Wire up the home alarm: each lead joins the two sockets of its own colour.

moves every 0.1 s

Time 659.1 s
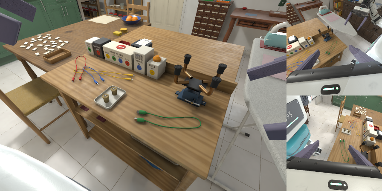C544 R551543294427563527533498594128e627551228 L464515302573561530544491411128e378539289 E526544

hold
B500500502
B500500508
B500500517
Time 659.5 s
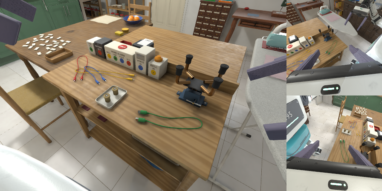C544 R551543294427563527533498594128e627551227 L464515302573561530544491411128e378539290 E526544

B500500526
L499500500 B500500534
R499500500 B500500541
B500500548
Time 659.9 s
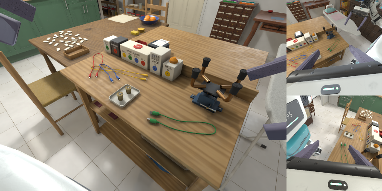C544 R551543294427563527533498595128e627551228 L463515302573561530544491411128e378539289 E526544

B500500555
B500500561
B500500566
R500500501 B500500570
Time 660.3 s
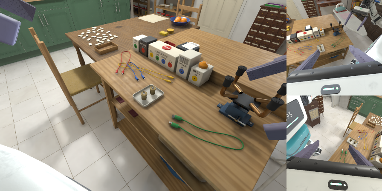C544 R551543294427563526533498595128e627551224 L463515302573561530544491411128e380539292 E526544

B500500574
R499500500 L499500500 B500500578
B500500580
B500500581
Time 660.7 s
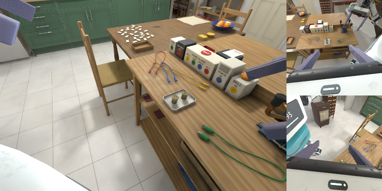C544 R551543294427563526533498595128e627551224 L463515302573561530544491411128e380539293 E526544

B500500581
B500500581
B500500579
B500500577
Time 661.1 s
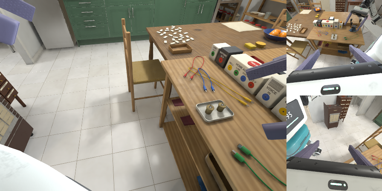C544 R551543294427563526532498595128e627551224 L463515302573561530544491411128e380539293 E526544

B500500574
B500500570
B500500565
B500500560
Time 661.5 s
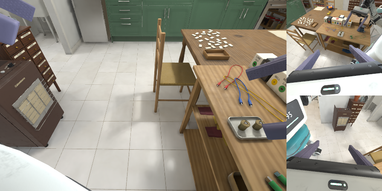C544 R551543294427563526532498595128e627551228 L463515302573561530544491411128e378539289 E526544

R501500500 B500500554
L501500500 B500500547
B500500540
B500500532
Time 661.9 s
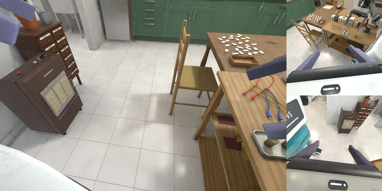C544 R551543294427563526533498595128e627551226 L463515302573561530544491411128e379539291 E526544

B500500524
B500500516
R501500499 L501500500 B500500508
B503500502
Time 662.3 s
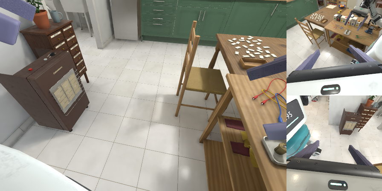C544 R551543294427563527533498594128e627551228 L464515303573561530544491411128e378539289 E526544

B510500499
B520500500
B530500500
B539500500
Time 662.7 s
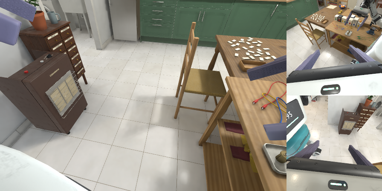C543 R551543294427563527533498594128e626551226 L464515303573561530544491411128e377539287 E526544

B546500500
B553500501
B558500501
B563500500
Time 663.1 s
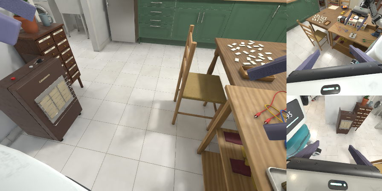C544 R551543294427563527533498594128e625551224 L464515303573561530544491411128e376539286 E526544

B566500500
B568500501
B568500501
B567500500
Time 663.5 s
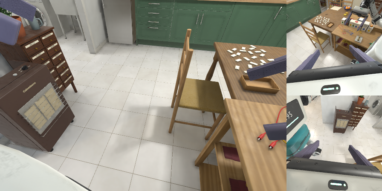C544 R551543294427563527533498594128e625551224 L464515303573561530544491411128e376539286 E526544

B564500500
B560500500
B556500500
B550500500
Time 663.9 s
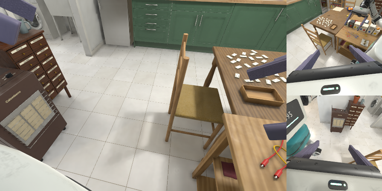C544 R551543294427563527533498595128e627551227 L464515303573561530544491411128e378539289 E526544

B543500501
B535500501
B526500500
B517500500
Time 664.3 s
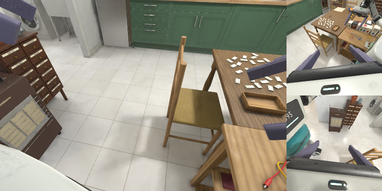C544 R551543294427563526533498595128e626551226 L464515303573562530544491411128e377539288 E526544

B508500500
B501500497
B499500491
B500500483
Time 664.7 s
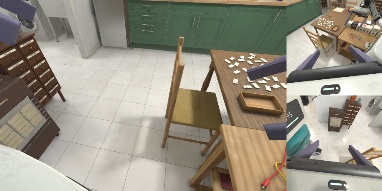C543 R551543294427563527533498595128e627551228 L464515303573561530544491411128e378539289 E526544

B500500475
B500500467
B500500461
R501500499 L501500500 B501500454
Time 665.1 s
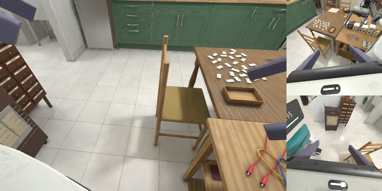C543 R551543294427563527533498594128e627551228 L464515303573561530544491411128e378539289 E526544

B501500448
B500500442
B500500437
B500500432
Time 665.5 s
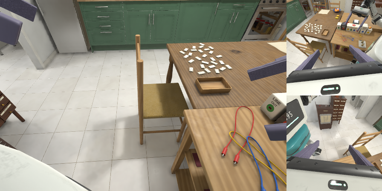C543 R552543294427563527533498594128e627551231 L464515303573561530544491411128e376539286 E526544

B500500428
B500500424
B500500421
L501500500 B500500420
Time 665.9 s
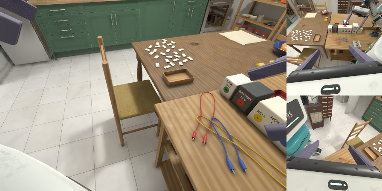C544 R552543294427563527533498594128e626551231 L464515303573561530544491411128e376539285 E526544

B500500419
L500500500 B500500418
B500500418
B500500419
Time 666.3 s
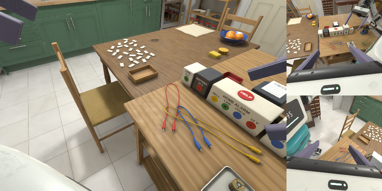C544 R552543294427563527533498594128e627551227 L464515303573561530544491411128e378539289 E526544

B500500421
B500500423
B500500426
B500500430
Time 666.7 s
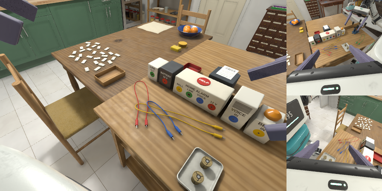C544 R552543294427563527533498594128e626551231 L464515303573561530544491411128e376539286 E526544

B500500434
B500500439
B500500445
B500500452
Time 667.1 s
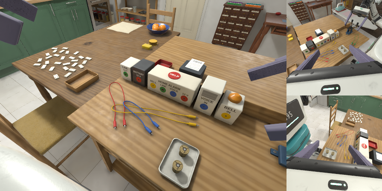C544 R552543294427563527533498594128e627551230 L464515303573561530544491411128e376539287 E526544

L499500500 B500500458
B500500464
B500500472
B500500479
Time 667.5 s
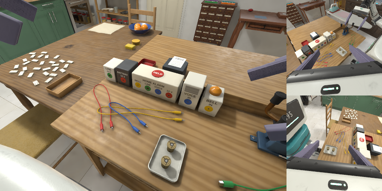C544 R552543294427563527533498594128e627551228 L464515303573561530544491411128e377539288 E526544

R499500501 B500500487
L499500499 B500500494
hold
hold
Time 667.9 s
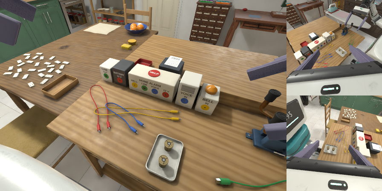C544 R551543294427563527533498594128e627551227 L464515302573561530544491411128e378539289 E526544

hold
hold
E493501
E474505
E450510
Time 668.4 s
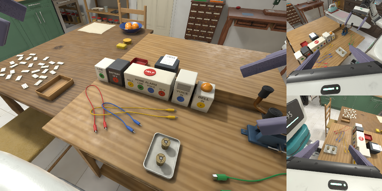C544 R548543297426563522527498596128e627551235 L460515300571561534549491413128e375539282 E523544

E437513
E446511
hold
hold
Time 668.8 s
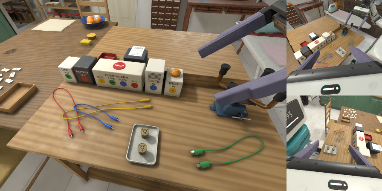C547 R533542305423563507507498600128e623550260 L447514290563561548566491425128e367538255 E511547

hold
hold
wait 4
L501501499499501500500
L504502497498502500500
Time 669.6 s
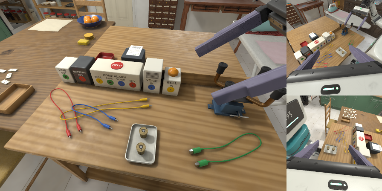C547 R532542306423563505505498600128e623550262 L446514289562562548567491426128e367538253 E510547

L507503495497504500500
L510503493496505499500
L512504491494507498500
L514505489492509498500
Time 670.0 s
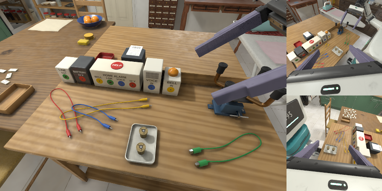C547 R532542306423563505505498600128e623550262 L450516286566564539561485422128e367537253 E510547

L515504487491510498500
L517503484490510497500
L518502481488511496500
L519499479486512495500
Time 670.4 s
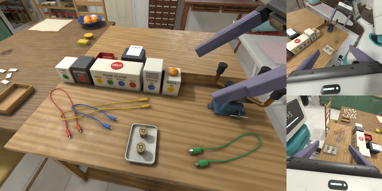C547 R532542306423563505505498600128e623550262 L457517279574565518547470417128e367535253 E510547

L520496478485512493500
L520493478483512492500
L519488478481512490500
L518483480479511489500
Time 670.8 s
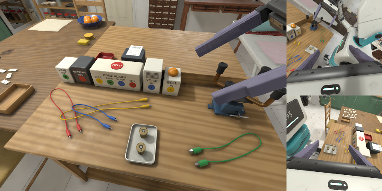C547 R532542306423563506505498600128e623550262 L466514270582556488526444421128e367531253 E510547

L516477484478510487500
L515471490476508486500e501491500
L514467497474506485500e500491498
L513463506472503483500e501492499
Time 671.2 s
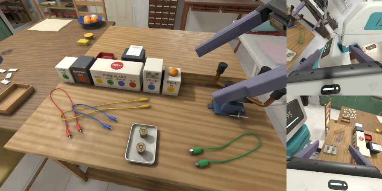C547 R532542306423563506505498600128e623550262 L472504265587533463506419441128e367527253 E510547

L510460518470500483500e501492500
L507460531469497483500e501492500
L505463545467493483500e501494500
L502469559466490483500e501494500
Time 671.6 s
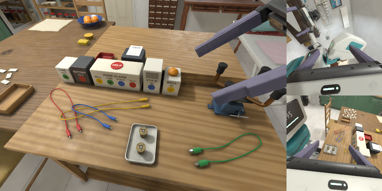C547 R532542306423563506505498600128e623550262 L476485278591485461480403489128e368523253 E510547

L497478573465487484500e502491501
L492489586463484486500e502491501
L487501595460480488500e502493500
L486513596457479490500e501496500
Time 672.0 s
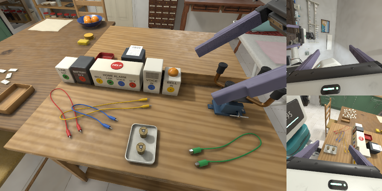C547 R532542306423563506505498600128e623550262 L473480314589454501456417534128e369518253 E510547

L490518582457482493500e500499500
L497518561460488496500e500501501
L501516542464491496500e499505501
L503516530466493496500e498508501
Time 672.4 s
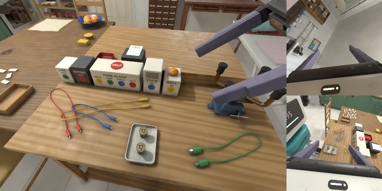C547 R532542306423563505505498600128e623550262 L470488343580462546440452564128e369518254 E510547

L502519522466494496500e499507501
L498525518467493497500e498508499
L493529515469492497500e498511500
L486532514470491497500e497514500
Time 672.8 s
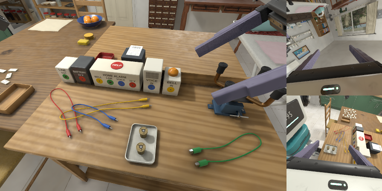C547 R532542306423563505505498600128e623550263 L469499352573486567432491572128e368522254 E510547

L479535513472490498500e496518499
L474538509474490500500e497522500
L472541506475490501500e498526502
L473543503476491501500e500527504
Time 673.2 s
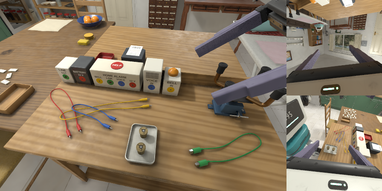C547 R532542306423563505505498600128e623550262 L459515356562514577422520559128e367533254 E510547

L474547502477494502500e502531509
L477549504479497503500e505533513
L485548508483501505500e508531518
L494545511488504506500e511528521
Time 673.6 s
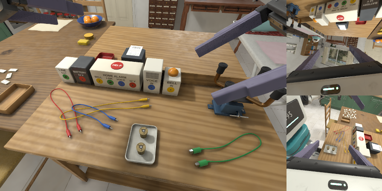C547 R532542306423563506505498600128e623550262 L450536358557539572418533547128e369548260 E510547

L504541511491507507500e514524525
L513538509492510508500e516520528
L521535506493512508500e518515530
L526532503494514509500e520511531
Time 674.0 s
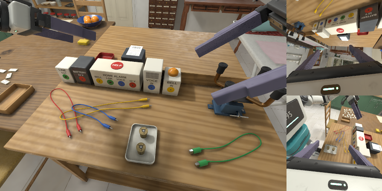C547 R532542306423563506505498600128e623550262 L455552362562554557422530555128e376557272 E510547

L529529500495515510500e522509531
L530526498496515511500e522503530
L530523496497516511500e521499528
L529519494498516511500e522496527
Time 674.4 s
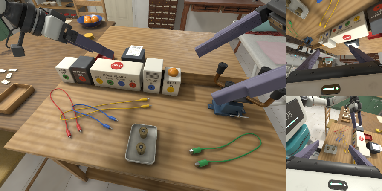C547 R532542306423563506505498600128e623550262 L466563361563566540432524569128e386559285 E510547

L527516492498516512500e523495526
L524514492499516512500e521489524
L521512492500515512500e520489521
L517510492500514512500e520489519
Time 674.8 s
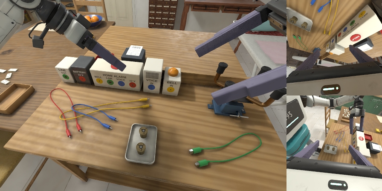C547 R532542306423563505505498600128e623550262 L479571358557579522449513585128e395555296 E510547

L515508493500513511500e519488517
L512506494500511511500e517486515
L509504494501510510500e516488513
L507503495501510509500e513488510
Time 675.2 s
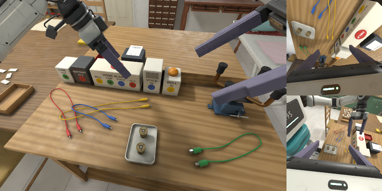C547 R532542306423563505505498600128e623550262 L484573355546588513464505593128e403549303 E510547

L505503496500508508500e512487509
L504502497500507507500
L503501497501506506500
L502500498501504505500
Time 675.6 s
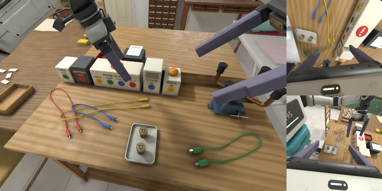C547 R532542306423563505505498600128e623550262 L486574353537592508475501597128e408545306 E510547

L501500499500503504500
L500500500500502503500e503494502
hold
hold
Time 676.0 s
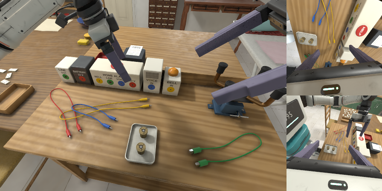C547 R532542306423563505505498600128e623550263 L486574353533594507478500598128e409543307 E510547

L503507500500500500487
L506516501500500500460
L511528502500500500460
L515538503500500500460
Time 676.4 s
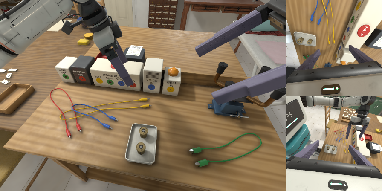C547 R532542306423563505505498600128e623550263 L489581354533594507478500598113e411546307 E510547

L517545504500500500460
L517546504500500500460
L517545503500500499460
L515542504501500499474
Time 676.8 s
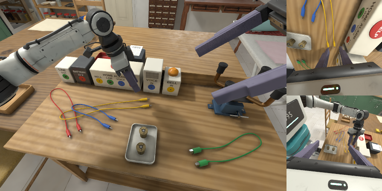C547 R532542306423563506505498600128e623550263 L496601355533594507478501598034e415555307 E510547

L511532503501500500500e507511499
L507519502e504504500
L504508501
L501503500
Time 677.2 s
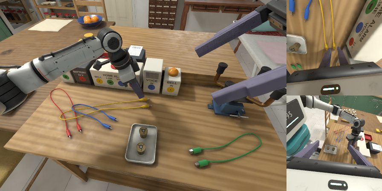C547 R532542306423563506505498600128e623550262 L500611356533594508478500598027e417559307 E510547

hold
hold
L501504500500502500500
L503510500500503500500
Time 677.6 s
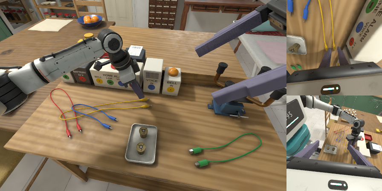C547 R532542306423563506505498600128e623550262 L501612356534594507480500598027e418559307 E510547

L506517501500503500500
L507520501500503500500
L506517501
L504511501
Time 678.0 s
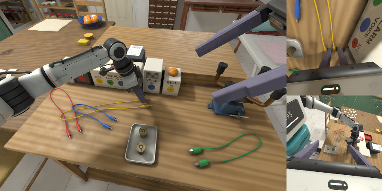C547 R532542306423563505505498600128e623550262 L503619356534594506483500599027e420562307 E510547

L502506500
hold
L500500500
L500500500500500500484
hold
